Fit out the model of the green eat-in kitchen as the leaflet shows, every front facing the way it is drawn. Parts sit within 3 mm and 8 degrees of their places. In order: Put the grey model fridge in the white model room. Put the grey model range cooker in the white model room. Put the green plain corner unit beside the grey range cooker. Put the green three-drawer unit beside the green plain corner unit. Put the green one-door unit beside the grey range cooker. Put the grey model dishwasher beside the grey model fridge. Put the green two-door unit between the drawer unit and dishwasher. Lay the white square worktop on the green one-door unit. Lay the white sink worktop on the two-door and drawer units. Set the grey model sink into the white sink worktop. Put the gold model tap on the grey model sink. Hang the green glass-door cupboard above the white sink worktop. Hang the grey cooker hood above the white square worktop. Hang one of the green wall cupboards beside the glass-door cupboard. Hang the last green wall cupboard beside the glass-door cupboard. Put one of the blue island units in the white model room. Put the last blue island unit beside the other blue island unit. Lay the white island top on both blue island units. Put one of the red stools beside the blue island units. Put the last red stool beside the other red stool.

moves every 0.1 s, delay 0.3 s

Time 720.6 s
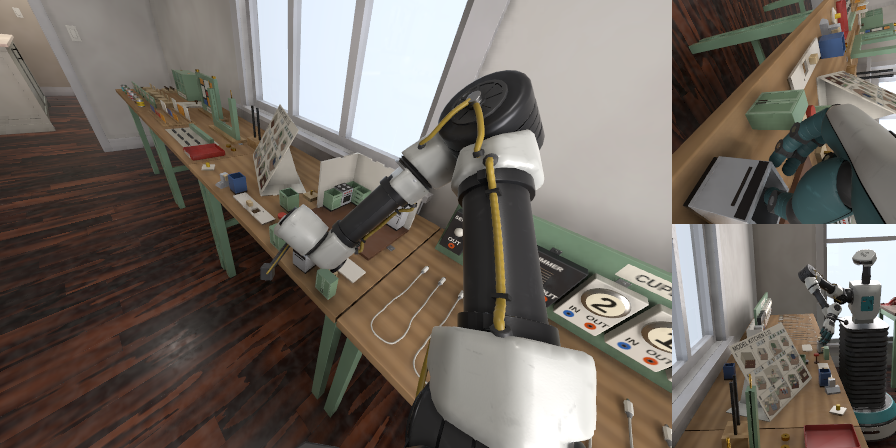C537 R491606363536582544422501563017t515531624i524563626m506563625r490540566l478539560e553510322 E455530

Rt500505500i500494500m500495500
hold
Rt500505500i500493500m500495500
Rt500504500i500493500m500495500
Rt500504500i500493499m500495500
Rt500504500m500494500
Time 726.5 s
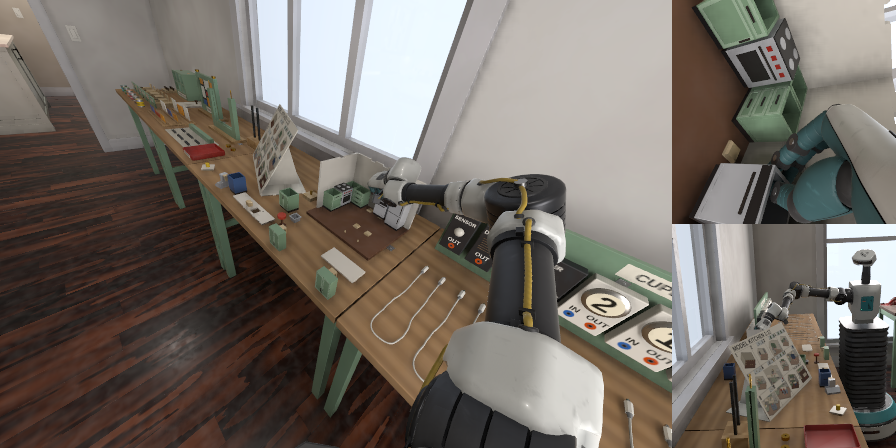C537 R557601430537584539433496574000t514538624i524552626m506553625r490543556l478542551e583538321 E455530

R500504497
R500502498
R500499498
hold
hold
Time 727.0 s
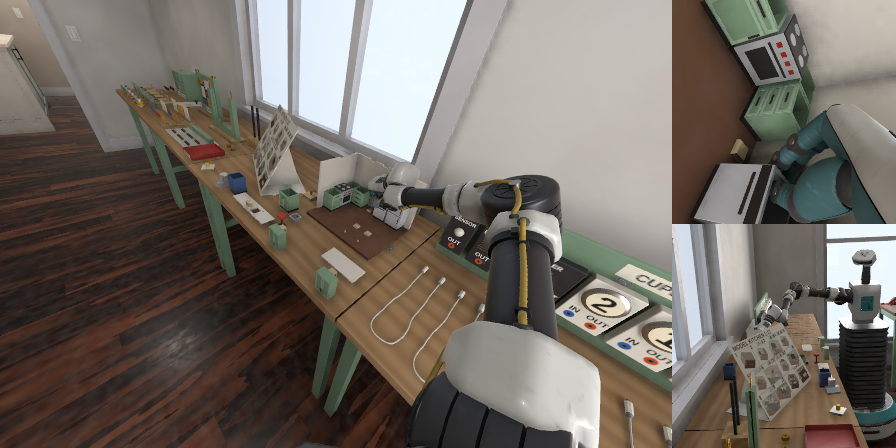C537 R557604430538584539433496574000t514538624i524552626m506553625r490543556l478542551e582538321 E455530

hold
Rt501508497i499496498m500498499
Rt500503499i500499499m500499499
Rt500499500i500501500m500501500
Rt500497500i500503500m500503500
Rt500495500i499505500m500505500
Rt501493500i500509500m500506500r500498504l501498503
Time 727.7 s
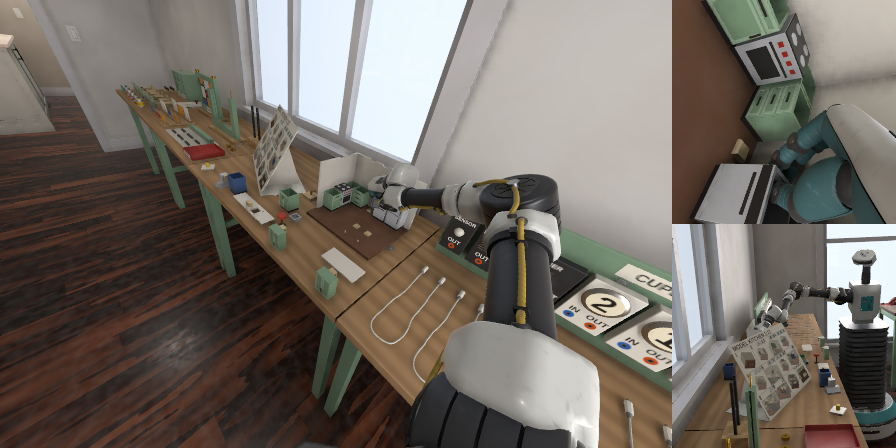C537 R557604431537584539433496574000t514538624i524552626m506554625r490543556l478542551e582538321 E455530

Rt501497500i500507500r500499504l501497504
Rt501500500r500498507l500499503
R500496497i500501500r500499504l500499502
R500491497r500500503l500500502
R499484497500501500500r500500502
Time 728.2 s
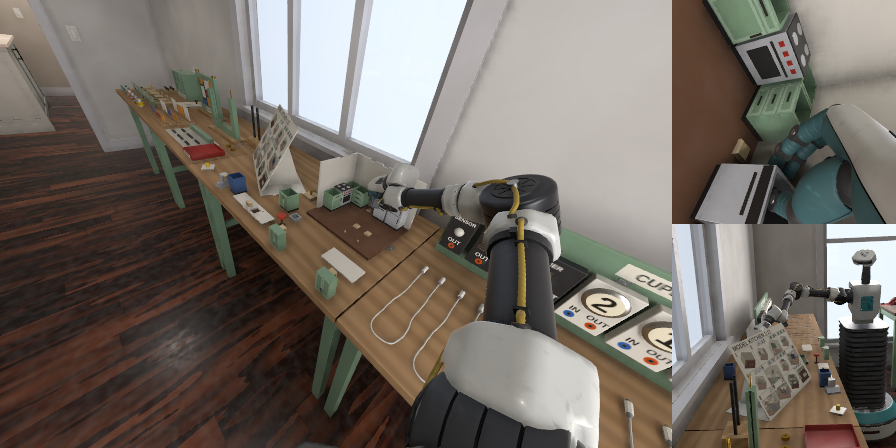C537 R557605430537584539433496574015t515531624i524561626m506560625r490542559l478540553e582538321 E455530

R496478496500504501500r500500502l500500502
R491476494499507502500r500500502
R483472492498511503500r500500502l500500502
R476466491498515505500l501500502
R468460489498520506500
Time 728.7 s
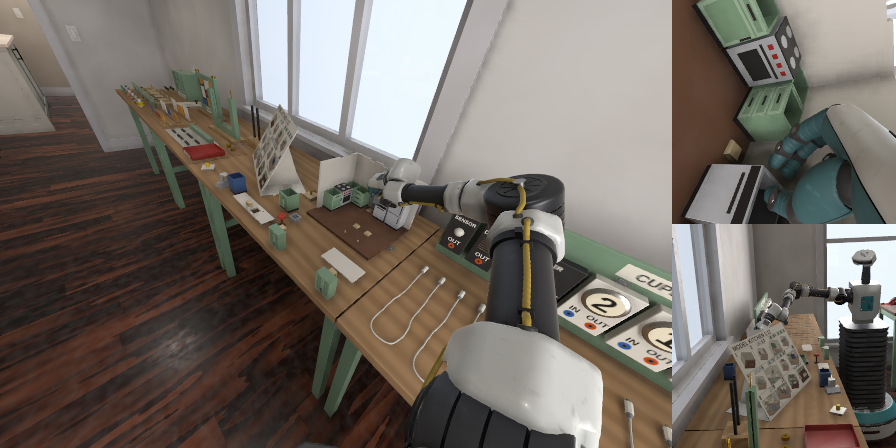C537 R557600430538585538435495576014t515532624i524562626m506561625r490541564l478540557e582537321 E455530

R466458487498525508500
R473461483498529509500
R486468478499532510500
R509480473500533510500
R528491471501532510500
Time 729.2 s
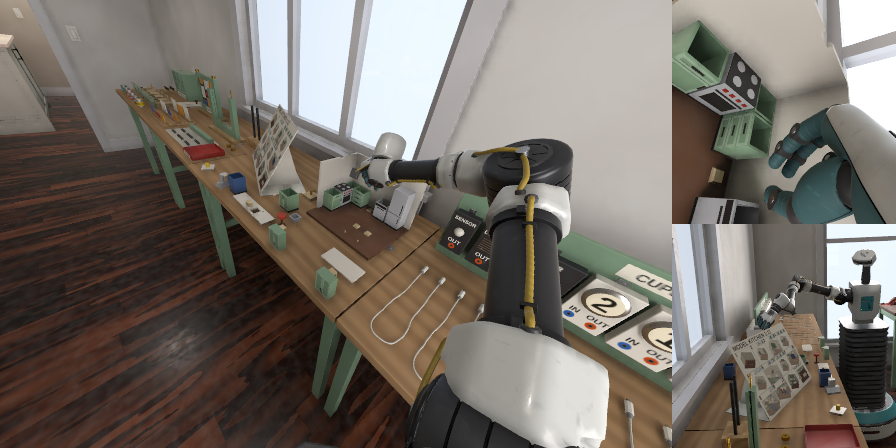C537 R545585426539589524458493591014t515532624i524562626m506561625r490541566l479540559e574523321 E455530

R542500470502529510500
R544503470502526508500
R536500472502521506500
R525496476502516504500
R513495484501510503500
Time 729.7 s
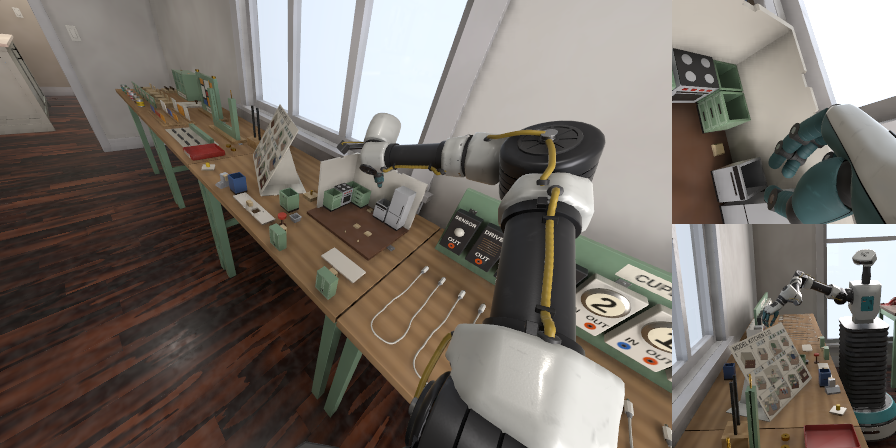C537 R550577414531595506510490599014t515532624i524562626m506561625r490541566l479540559e579521318 E455530

hold
hold
hold
hold
hold
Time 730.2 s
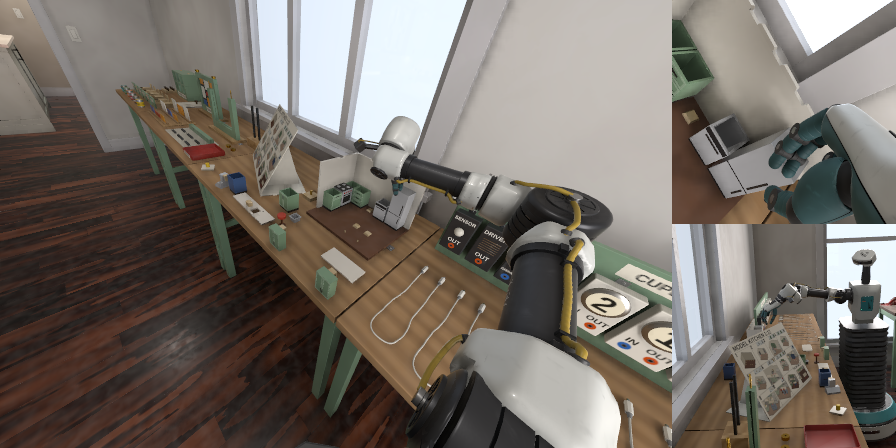C537 R560577405524597502535490593014t515532624i524562626m506561625r490541566l479540559e591539315 E455530

hold
hold
R500499499
hold
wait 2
B502501502
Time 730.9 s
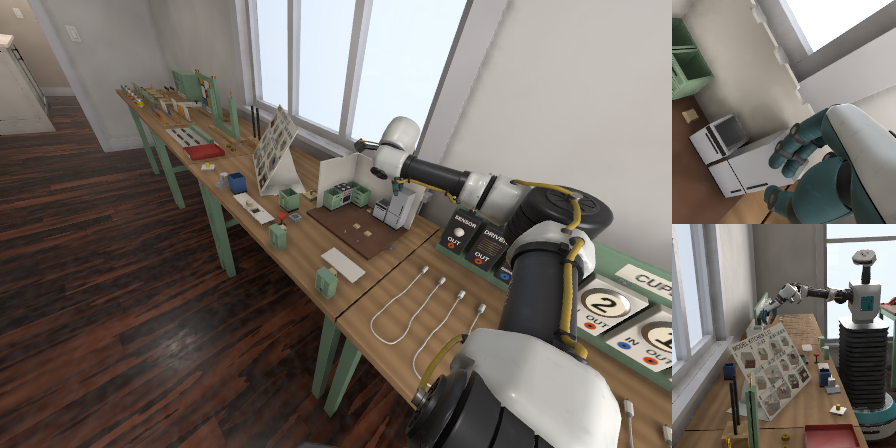C537 R561577405524597502534490593014t515532624i524562626m506561625r490541566l479540559e591538315 E455530

B509505508
B519511518
R497498499500500499500 B530518527
B538523534
B543527539
B546529542
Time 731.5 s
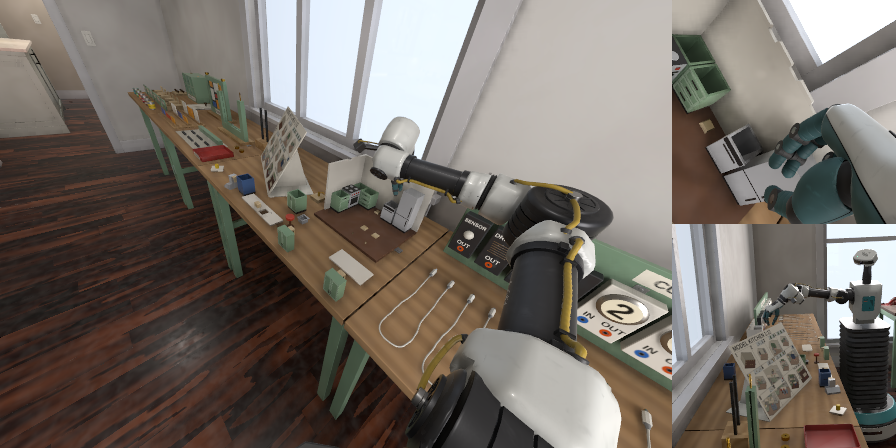C537 R560577405524597502534490593014t515532624i524562626m506561625r490541566l479540559e591538315 E455530

R500498499 B546529543
B544527541
B539524537
B533520531
B524514522
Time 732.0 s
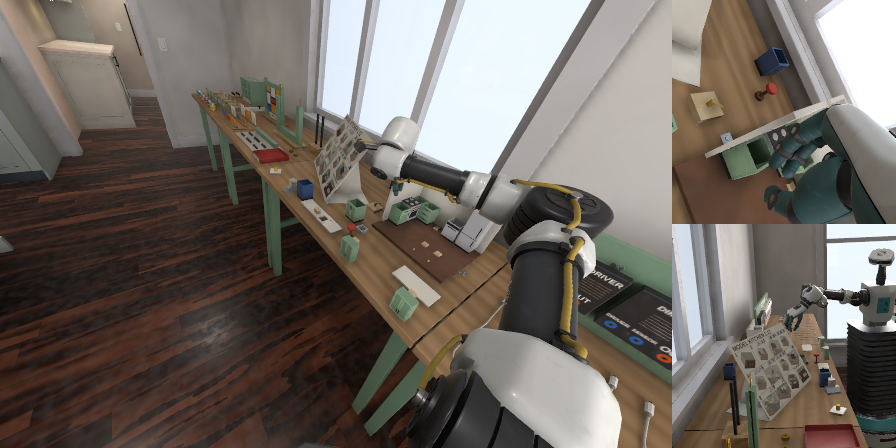C537 R561577405525597502534490593014t515532624i524562626m506561625r490541566l479540559e595538313 E455530

B514508513
hold
hold
hold
hold
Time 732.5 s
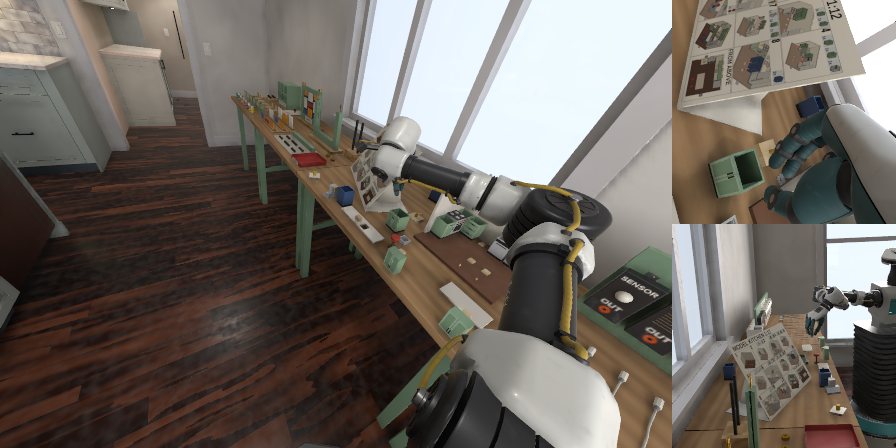C537 R562577405525597501534490593014t515532624i524562626m506561625r490541566l479540559e593539314 E455530

hold
hold
hold
hold
R504505502501506502500t500498500i500502500m500502500
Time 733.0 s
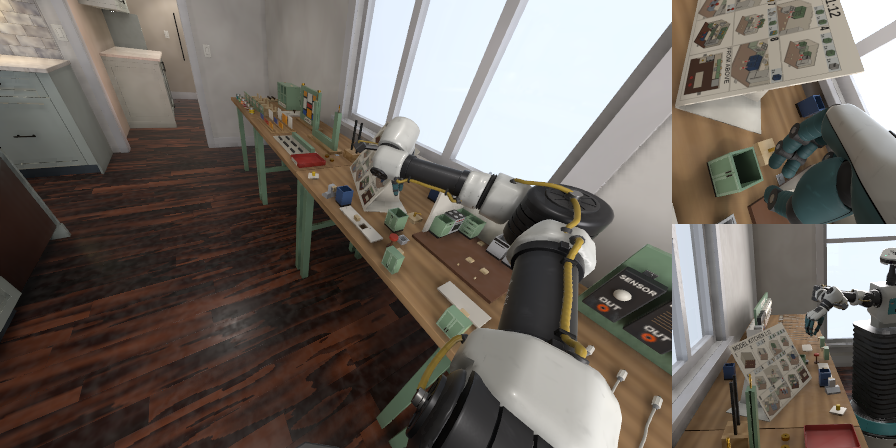C537 R561577405525597502534490593014t515532624i524562626m506561625r490541566l479540559e591538315 E455530

R508512506503513504500
R511517510504521505500i500501500
R512517511506525506500
R511515511507527506500
R510516509507527506500
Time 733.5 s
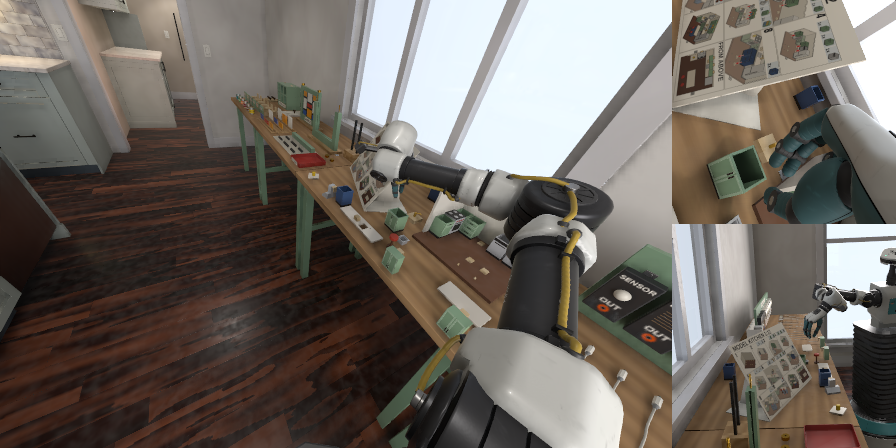C537 R562580407522598501544489589017t515531624i524563626m506563625r490541566l479540559e589536316 E455530

R509516507507525505500
R507516505507522503500
R505515502506518502500
R503513501504513502500
R502508499502507501500
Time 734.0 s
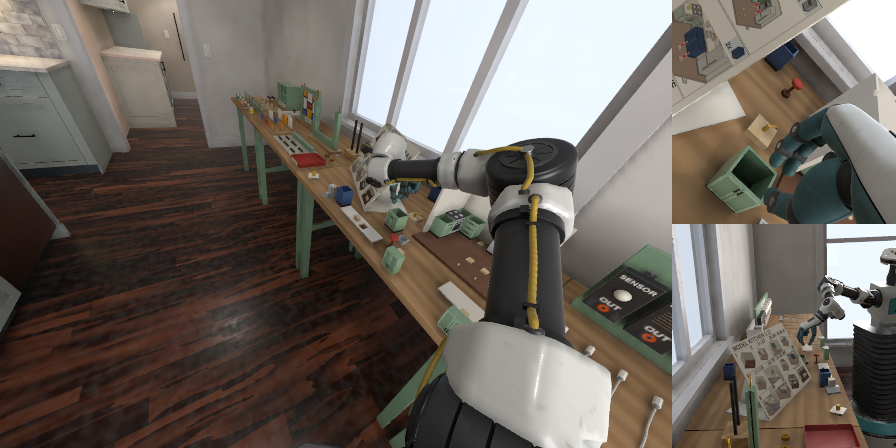C537 R567590412513599504578487561018t515530624i524563626m506563625r490541566l479540559e576525321 E455530

hold
hold
hold
hold
hold
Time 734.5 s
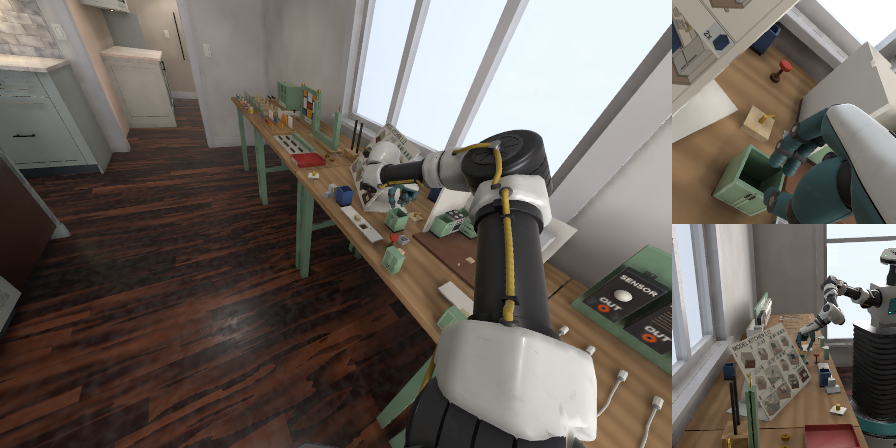C537 R568595413512599506587486547018t515530624i524563626m506563625r490541566l479540559e569525324 E455530

R500507498
R500516498
R500522498
R500520498
R500516498
R500511498
R500505498
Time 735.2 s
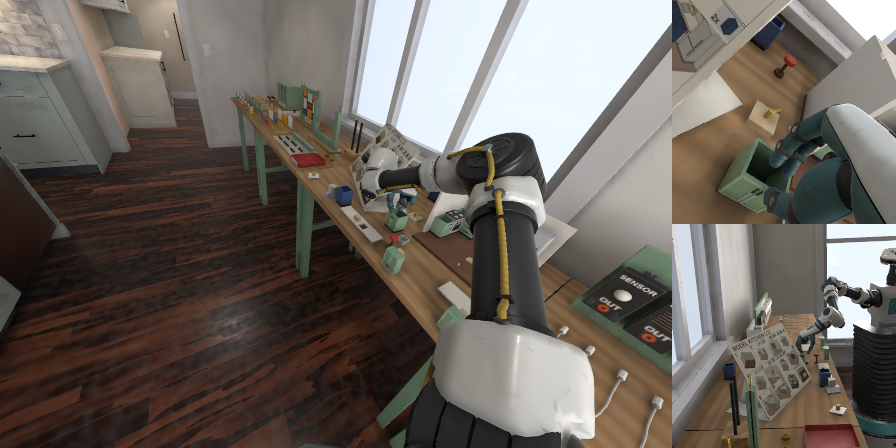C537 R568600413513599506587486547018t515530624i524563626m506563625r490541566l479540559e568526325 E455530

hold
hold
hold
hold
hold
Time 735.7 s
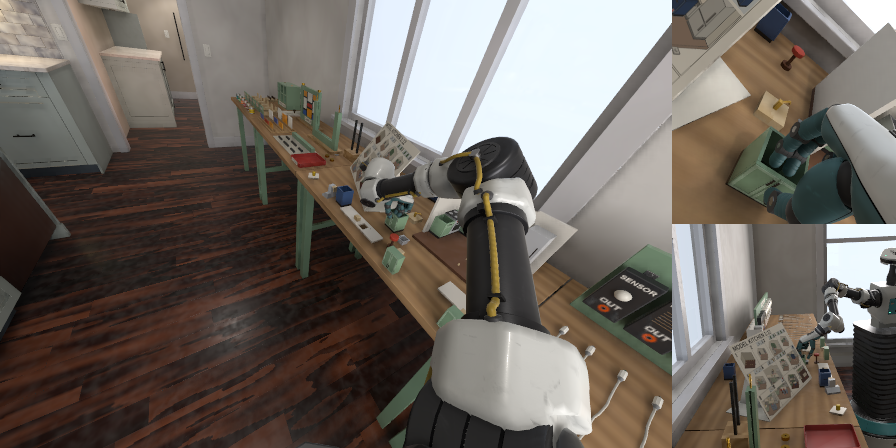C537 R568606413512599506587486547018t515530624i524563626m506563625r490541566l479540559e566528326 E455530

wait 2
Rt500505500i500494500m500495500
hold
Ri500494500m500495500
Rt500504500i500494500m500495500
Rt500504500i500494500m500495500
Rt500504500i500494499m500495500
Rt500501500i500497499m500498500
Rt500505499i499497499m500499499r500500499
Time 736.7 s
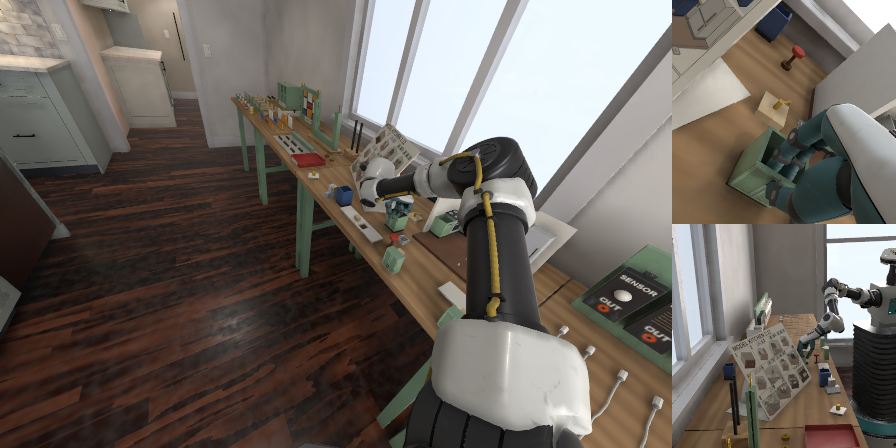C537 R568606413513599506587486547004t515536624i524555626m506556625r490541566l479540559e566528326 E455530

Rt501510497i498496498m500498498r500500497l500500498
Rt501511496i498495498m500497498
R499492497t501511496i499493498m500494498r500500497l501500497
R499483497t501510497r500500497
R499471491r500500497l501501498
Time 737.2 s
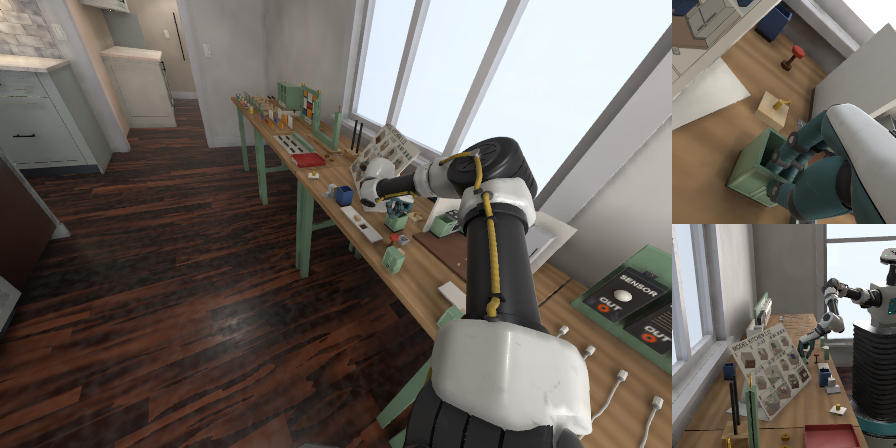C537 R568606413512599506587486547000t515538624i524553626m506554625r490541564l479540558e566528326 E455530

R498461483m499494497r500500497l500500498
R496457473
R495458466t502511496i498495498r500501497l500500498
R494463464
R495467468
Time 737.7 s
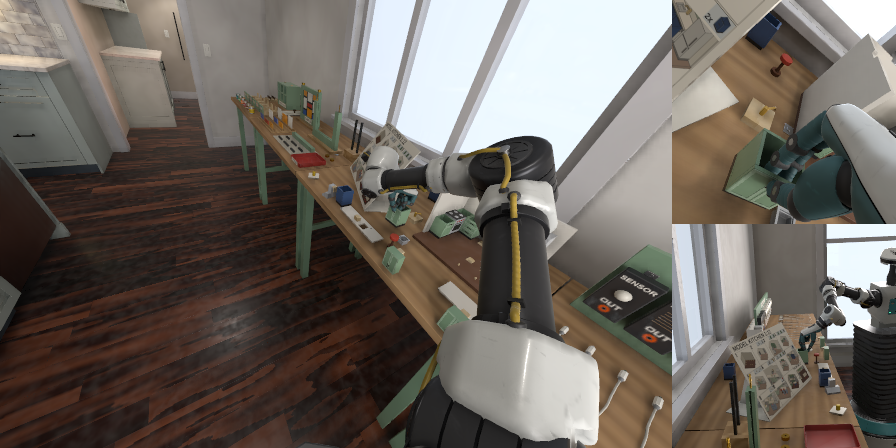C537 R567595410512599507587486547000t515538625i524551626m507553626r490540560l479540554e572526323 E455530

R496476478m499495497r499501498l500501498
R498487488
hold
hold
hold
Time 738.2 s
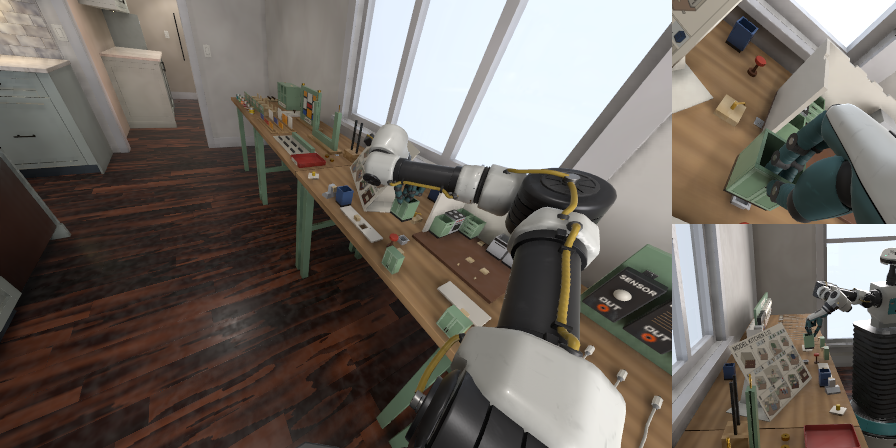C537 R565580397512599507587486547000t515538624i524552626m506553625r490542557l479541552e587532316 E455530

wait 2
B501500497
R500498498 B504500487
B509500472
B515500456
B519499444
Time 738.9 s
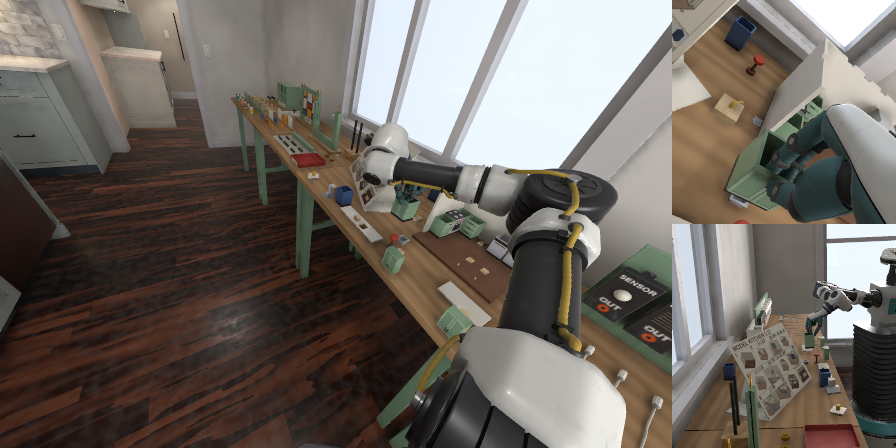C537 R565580396512599506587486547000t515538624i524552626m506553625r490542556l478541551e588532316 E455530

B523499434
B525499427
B525499423
B525499423
B524499427
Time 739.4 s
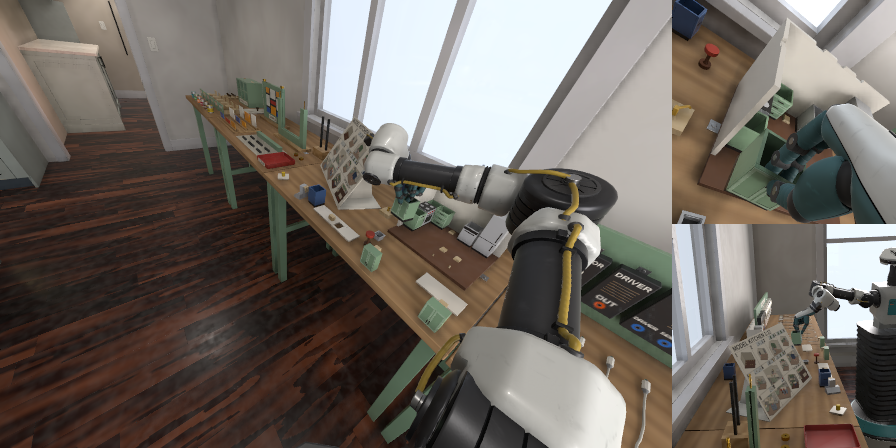C537 R565580396512599506587486547000t515538624i524552626m506553625r490542556l478541551e588532316 E455530

B523499433
B519499443
B515499454
B510500469
B505500484
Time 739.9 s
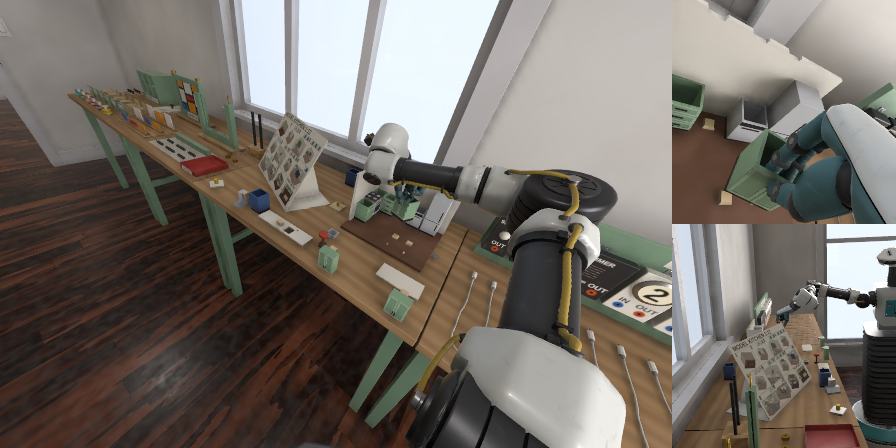C537 R565580396512599506587486547000t515538624i524552626m506553625r490542556l478541551e588533316 E455530

hold
hold
hold
hold
R497490509501495499500
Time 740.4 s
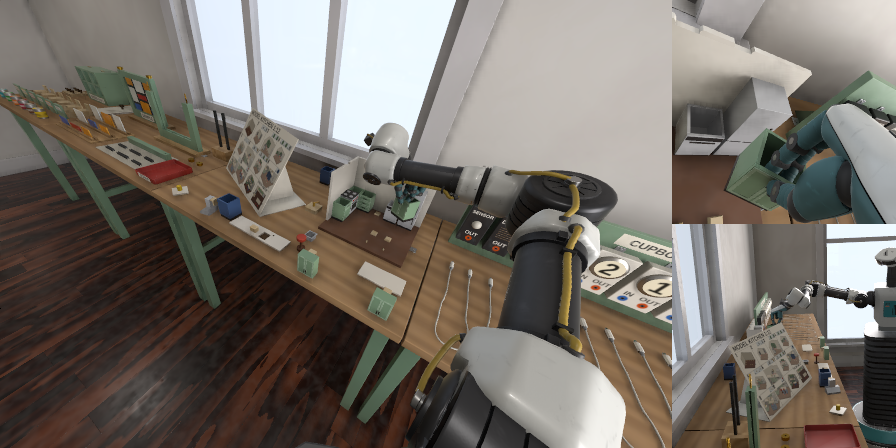C537 R565580396512599506587486547000t515538624i524552626m506553625r490542556l478541551e588533316 E455530

R494480519501489499500
R492467526502483499500
R491460527502481499500
R491459528503479499500
R491464528503480499500
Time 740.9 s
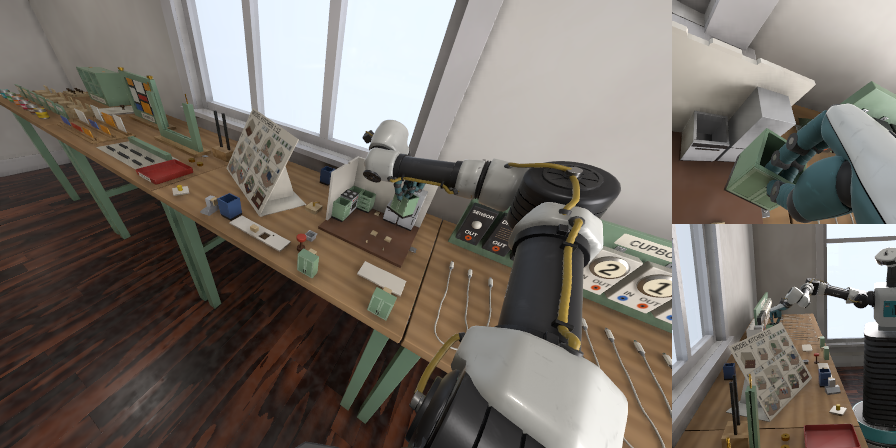C537 R564577400513599508584485552000t515538624i524552626m506553625r490542556l478541551e586528316 E455530

R490480532503480499500
R489495537503481499500
R490513532502487500500
R493523523
R497527513
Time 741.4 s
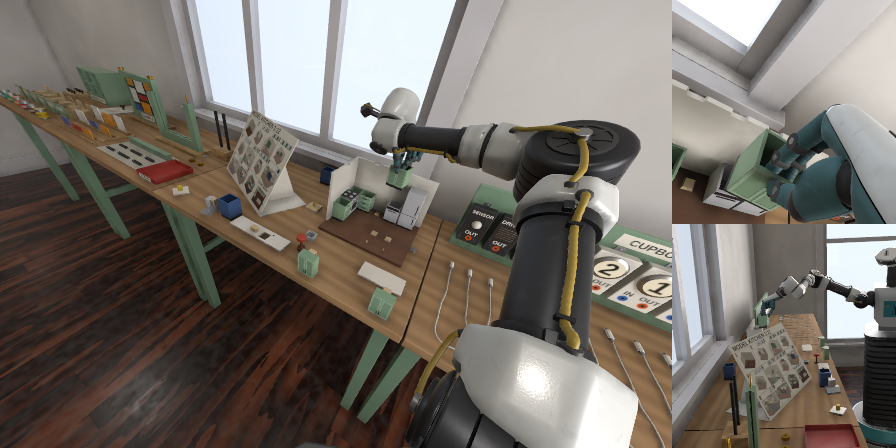C537 R559562415511598515563482576000t515538624i524552626m506553625r490542556l478541551e579517315 E455530

R499523507501500500500
R499520502
R499518499
R500517498
R500517498
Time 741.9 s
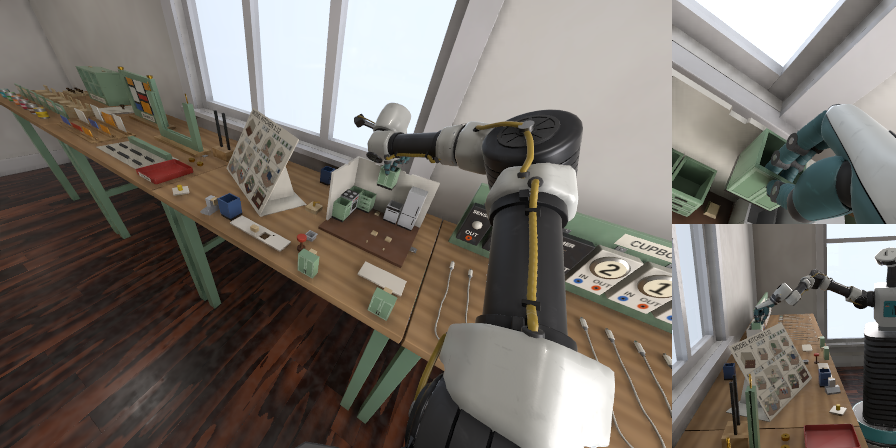C537 R556571426509598517553481582000t515538624i524552626m506553625r490542556l478541551e570518320 E455530

R500518498
R500518498
R501517498
R500516498
R500517497
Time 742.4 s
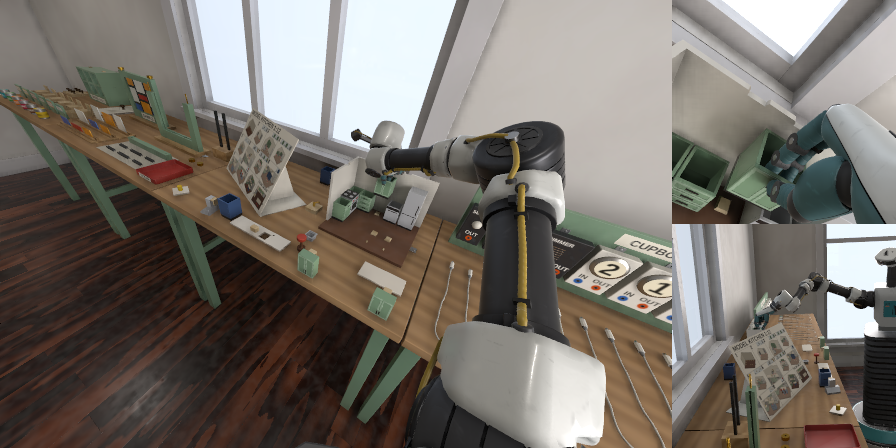C537 R556581426509598517553480582000t515538624i524552626m506553625r490542556l478541551e570521322 E455530

R500517497
R501517498
R500516498
R500516498
R500514498
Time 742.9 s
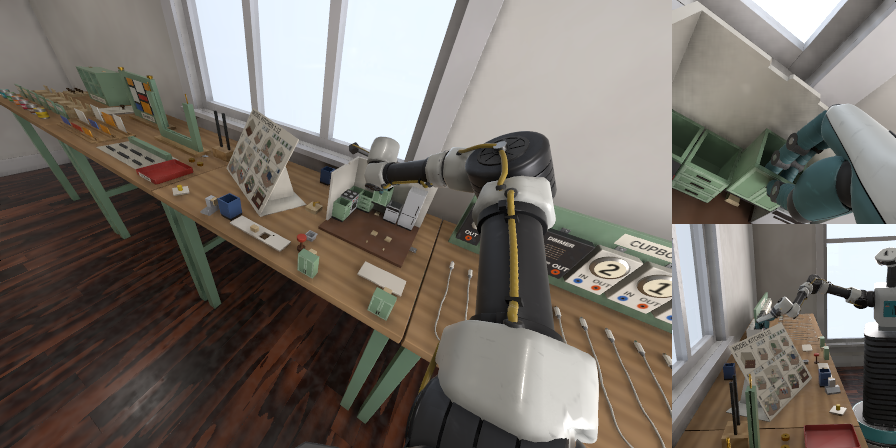C537 R556591426509598517553480582000t515538624i524552626m506553625r490542556l478541551e570525323 E455530

R500509498
hold
hold
hold
hold
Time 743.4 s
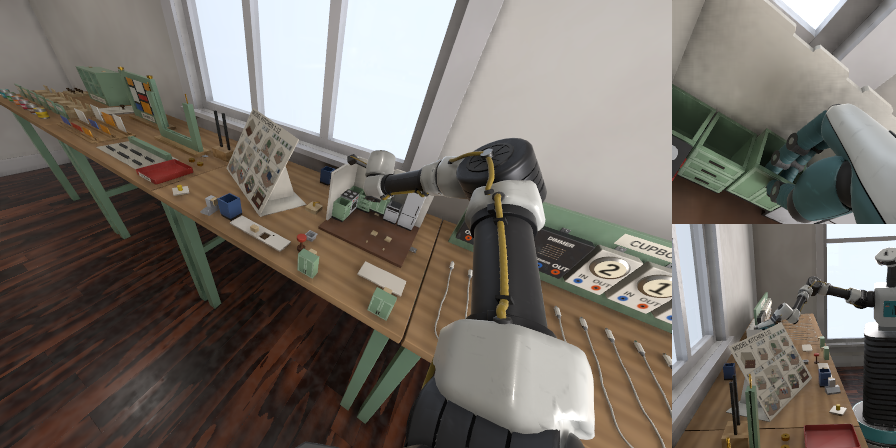C537 R556599426509598517553480582000t515538624i524552626m506553625r490542556l478541551e569528325 E455530

R501499499
R502501499
R502503499501500500500
R501503498
R500504498
R500504498
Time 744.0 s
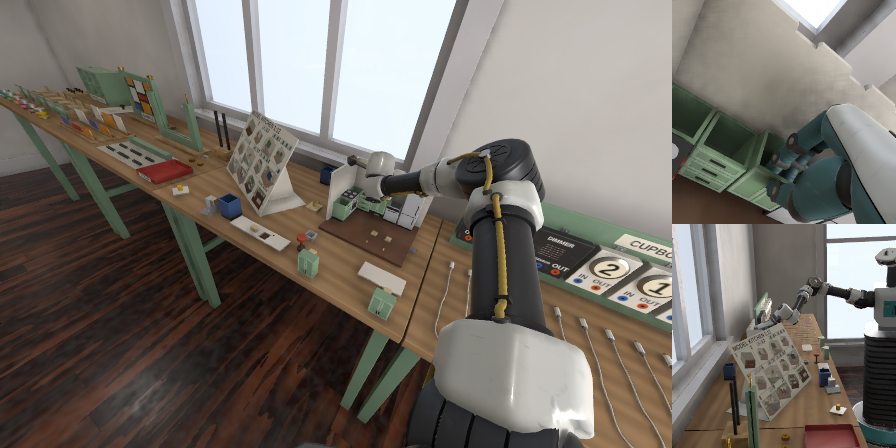C537 R556599426509598517553480582000t515538624i524552626m506553625r490542556l478541551e569528325 E455530

R500504498
R500503498
R500501498
Rt503511497i498494498r500501499l500501500
hold
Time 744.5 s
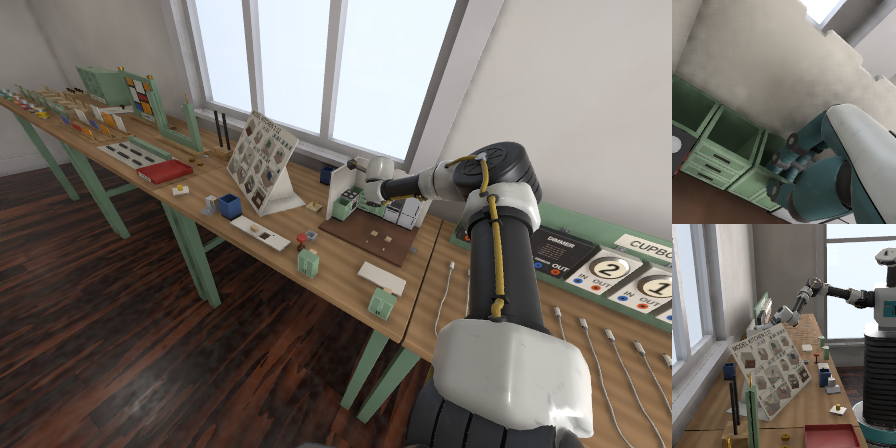C537 R556602427509598518553480582000t515538624i524552626m506553625r490542556l478541551e569529325 E455530

hold
Rt501505498i499497499m500498499
Rt500500499i501500500m500499500l500499500
Rt500498500i500502500m500502500r500499500
Rt500496500i500504500m500504500
Rt500493500i500510500m500507500r500499502l501500501
R500498498t500495500i500509499m500506500r500499503l502498503
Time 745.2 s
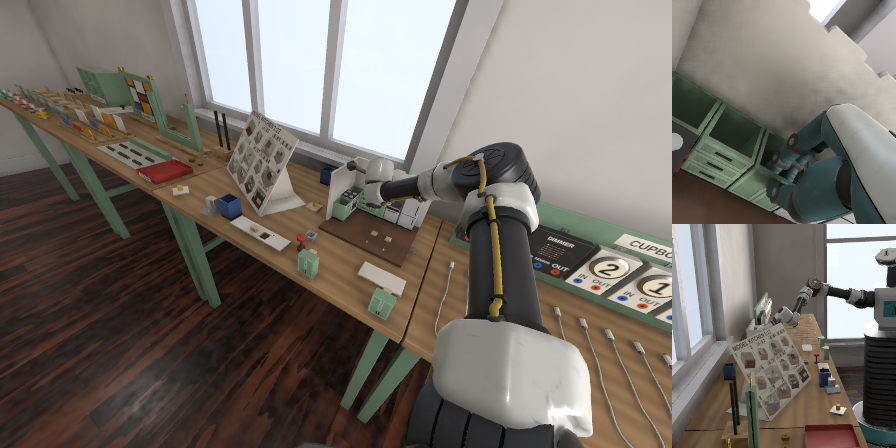C537 R556603427509598518553480582001t515537624i524553626m506554625r490543556l478542551e569530326 E455530

Rt500499500i500505499r500499507l501498505
Ri500501500r500499506l500499503
R501494498i500499500l500500502
R500487498r500500502l500500502
R499478495r500500502
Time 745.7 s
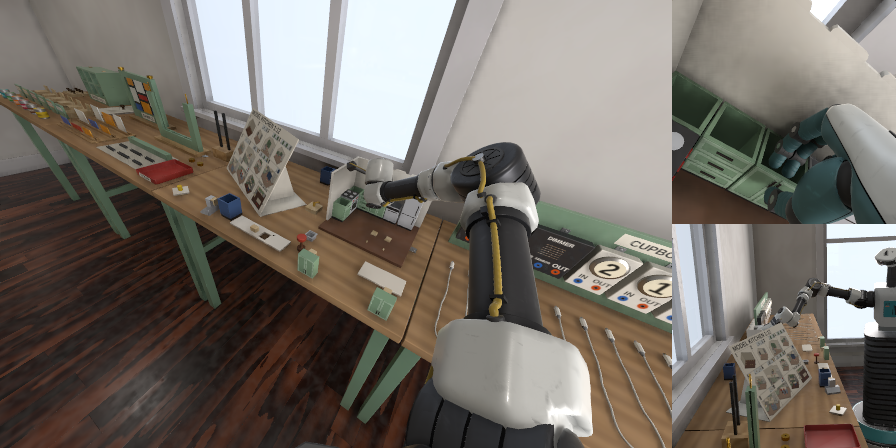C537 R556603427509598518553480582015t515532624i524562625m506561625r490540561l479539555e569530326 E455530

R498472491500499501500r500500502l501500502
R497466483499499502500r500500502l501500502
R497459476499499503500
R495453469499498503500l500500501
R494452464499498504500l500500501
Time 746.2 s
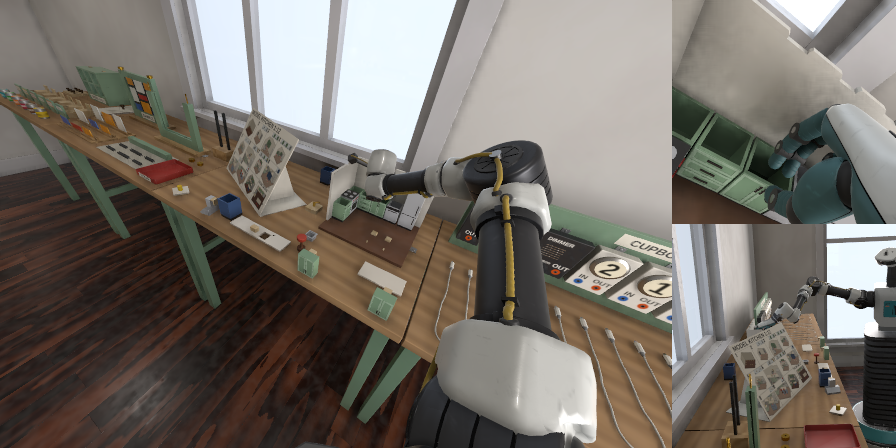C537 R556596425508598518553480582014t515532624i524561625m506562625r490540565l479539558e572528324 E455530

R493453460498498504500
R493454458498498504500
R493455458498498504500
R493457460498498503500
R493460464498499502500
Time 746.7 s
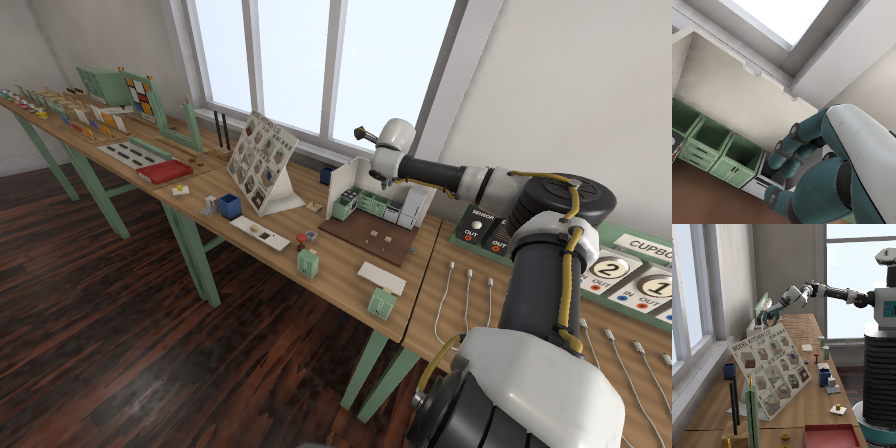C537 R553574410502599517552485584014t515532624i524561625m506562625r490540566l479539560e589534316 E455530

R495465469498499501500
R497475478
R499487488499500501500
hold
hold
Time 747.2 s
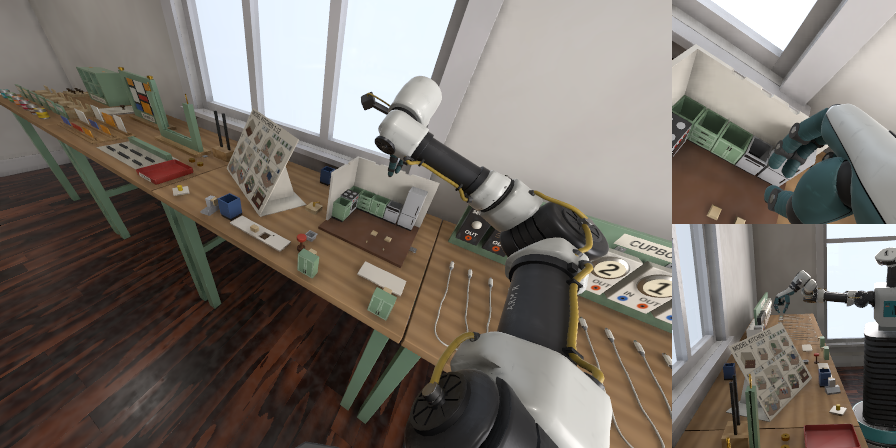C537 R550556393497599514550489586014t515532624i524561625m506562625r490540566l479539560e594545314 E455530

hold
hold
B502498505
B505495515
B508491528
B511488539
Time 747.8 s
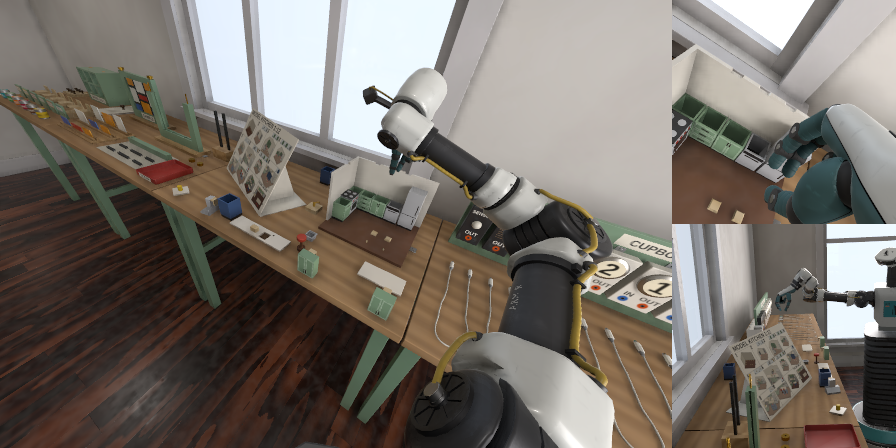C537 R550555392497599514550490586014t515532624i524561625m506562625r490540566l479539560e594544314 E455530

B515485550
B518482559
B521479567
B523478573
B525477578
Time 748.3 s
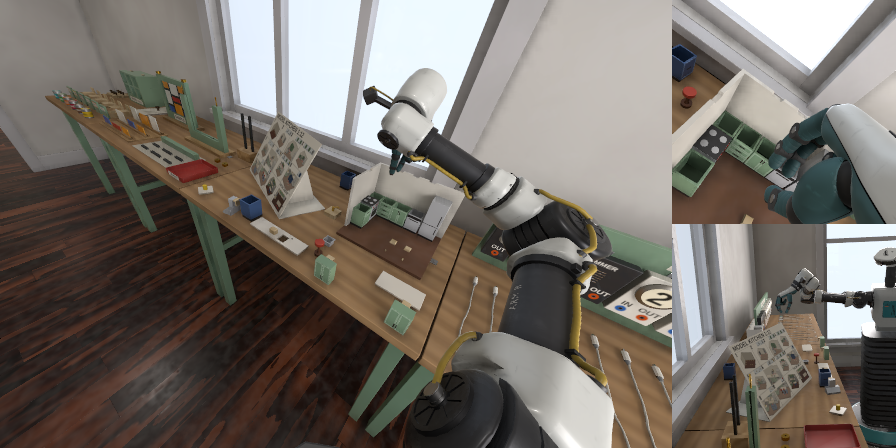C537 R550555392496599514550490586014t515532624i524561625m506562625r490540566l479539560e594544314 E455530

B525476581
B526475583
B526475583
B525476580
B524478576
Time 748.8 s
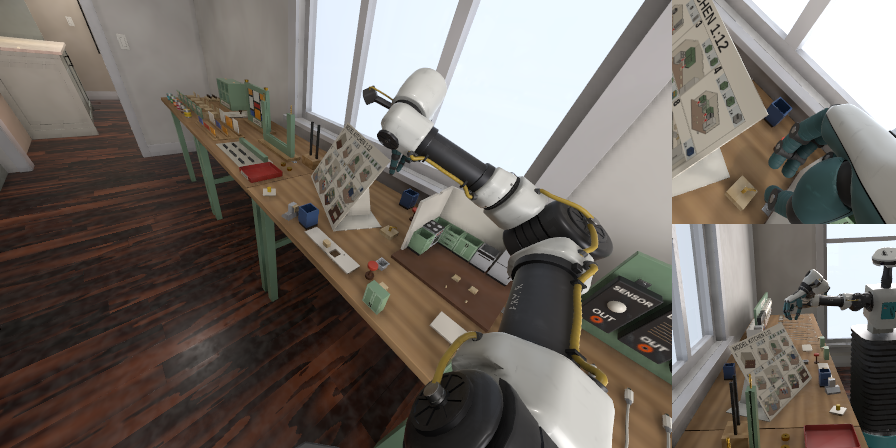C537 R549555392497599513550490586014t515532624i524561625m506562625r490540566l479539560e594544313 E455530

B522479571
B520481563
B517483555
B514486545
B510489536
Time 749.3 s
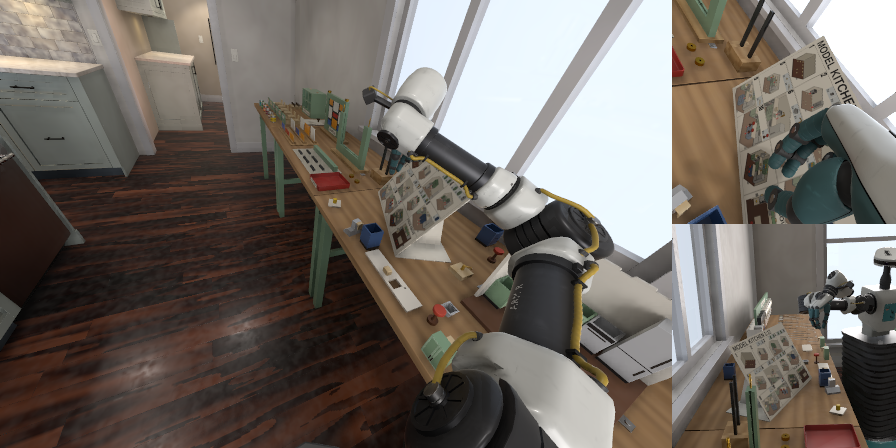C537 R549555391497599513550490586014t515532624i524561625m506562625r490540566l479539560e594544313 E455530

B507493524
B503496512
hold
hold
hold
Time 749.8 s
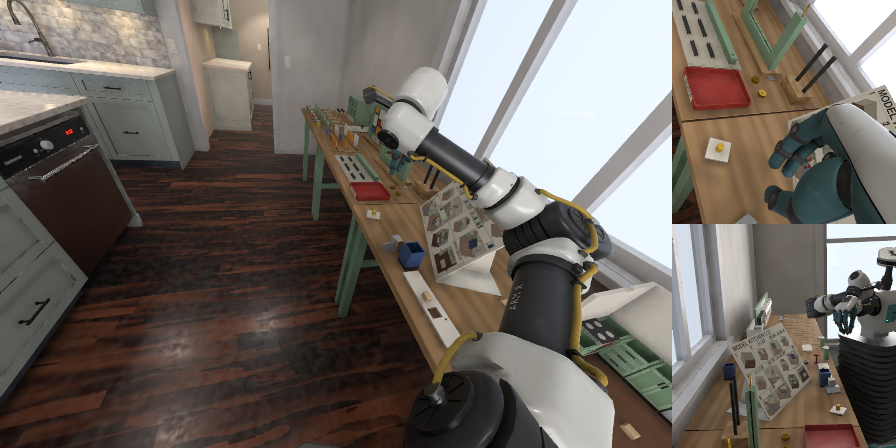C538 R550555391497599513550490586014t515532624i524561625m506562625r490540566l479539560e594544313 E455530

hold
hold
hold
hold
R501508507t500497500i500503500m500503500
